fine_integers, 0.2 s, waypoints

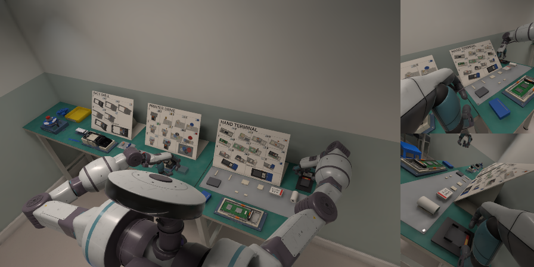R 908 -257 28, 0 2 -100, -1 100 2, 30, tips 24 23 135, 24 93 137, 9 54 92. L 555 364 175, 3 -40 -92, -96 25 -14, 6, tips 24 -39 133, 26 -77 135, 9 -54 93. Base. Camera -170 -356 1259, 63 44 -64, 47 -87 -13
90837,-25658,2762,-208,31405,273,3026,2416,2286,13516,2441,9310,13685,887,5396,9233,55519,36390,17514,17238,-22988,5034,550,2402,-3948,13341,2635,-7683,13507,876,-5392,9257,0,0,0

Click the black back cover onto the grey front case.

90818,-25758,2262,-344,31492,279,3032,2411,2269,13517,2396,9278,13644,888,5396,9243,55509,36365,17521,17238,-22987,5031,534,2398,-3960,13341,2626,-7680,13499,875,-5400,9234,-13,5,4
